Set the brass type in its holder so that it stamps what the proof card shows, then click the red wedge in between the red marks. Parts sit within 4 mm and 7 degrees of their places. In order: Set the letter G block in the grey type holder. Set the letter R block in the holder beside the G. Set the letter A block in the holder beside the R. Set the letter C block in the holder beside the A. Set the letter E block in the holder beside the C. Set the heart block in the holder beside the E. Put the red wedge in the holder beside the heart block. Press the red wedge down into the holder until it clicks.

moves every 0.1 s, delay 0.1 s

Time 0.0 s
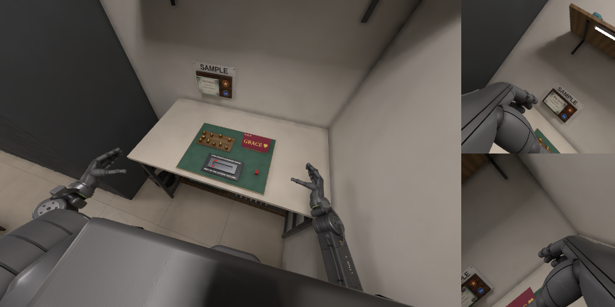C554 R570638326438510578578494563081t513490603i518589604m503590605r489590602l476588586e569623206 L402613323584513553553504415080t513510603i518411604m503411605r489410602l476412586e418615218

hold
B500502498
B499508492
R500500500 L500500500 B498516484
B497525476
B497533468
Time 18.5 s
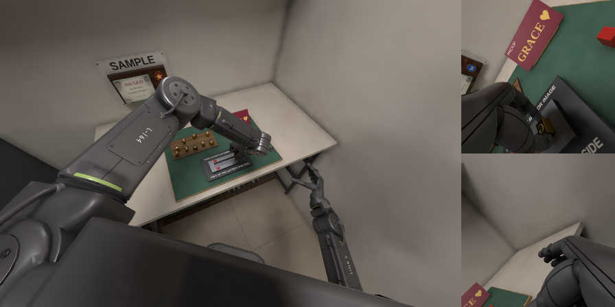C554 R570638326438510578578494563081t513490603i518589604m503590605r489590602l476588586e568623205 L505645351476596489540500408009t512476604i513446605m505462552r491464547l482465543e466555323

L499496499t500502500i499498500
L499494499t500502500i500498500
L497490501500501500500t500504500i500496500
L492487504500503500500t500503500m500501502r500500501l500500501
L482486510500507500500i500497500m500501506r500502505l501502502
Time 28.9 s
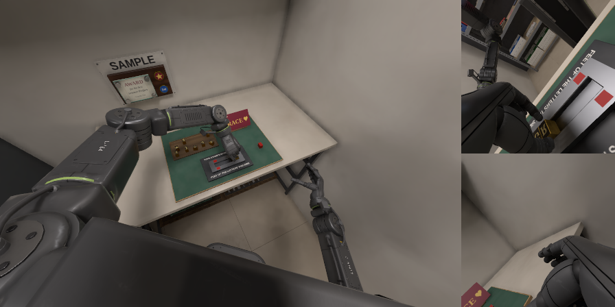C554 R570638326438510578578494563081t513490603i518589604m503590605r489590602l476588586e569623205 L500642349522597511458500591016t512481604i513441606m506462553r491464547l482465543e433572320

L466491530502476497500m499500505r500501505l500501502e470493494
L454496540502468496500m499499504r500500503l501502503e465496490
L448502545503463496500m500500502r500500502l501501502
L449505544504463497500m500500502r500500502l501501502
L460507535504471498500
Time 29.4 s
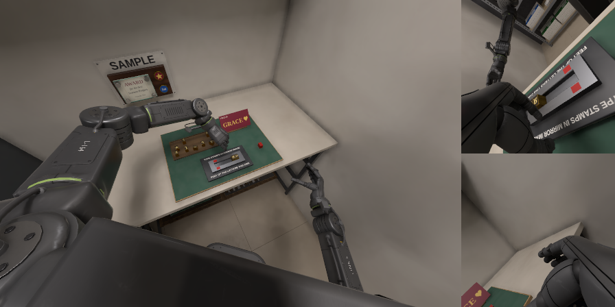C554 R570638326438510578578494563081t513490603i518589604m503590605r489590602l476588586e569623205 L486639362520596521428500570017t512482604i513440606m505464561r491466554l482468548e421569317

L471506526503479498500l500500501
L485504513502488499500
hold
L499500500l500499501
hold
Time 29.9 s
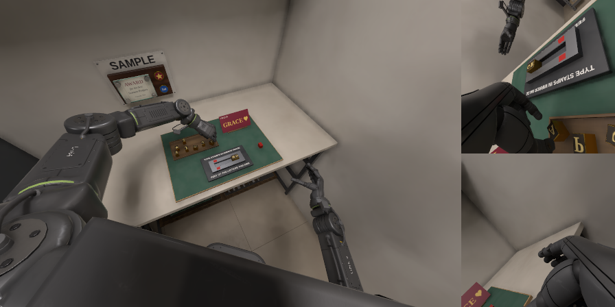C554 R570638326438510578578494563081t513490603i518589604m503590605r489590602l476588586e569623205 L474642373515594529411500545017t512482604i513440606m505464562r491466555l482468549e415571314

hold
L500502500r500501500
L500506500
L500509500499501500500
L500511499
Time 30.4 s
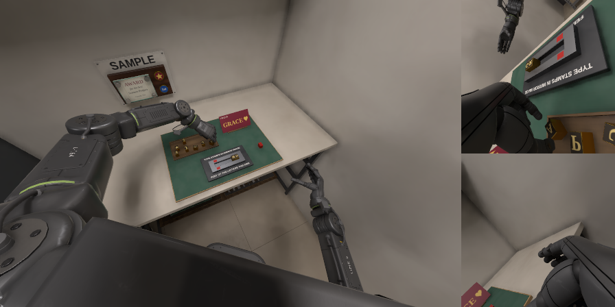C554 R570638326438510578578494563081t513490603i518589604m503590605r489590602l476588586e569623205 L474643374514594530411500545017t512482604i513440606m505464562r491466555l482467550e415571314

L501510499
L500508499
hold
L500501499
hold
